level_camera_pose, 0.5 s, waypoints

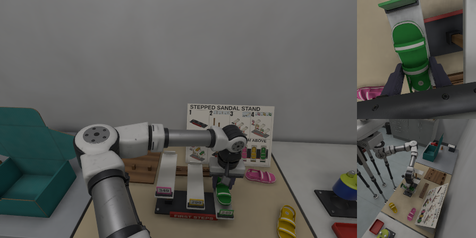R 161 551 386, 0 100 0, -100 0 7, 46. Base. Camera 671, 0 56 83, 100 0 0
R540638347500600500400500507046 B500500500

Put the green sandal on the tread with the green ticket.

R540642346500600500400500507045
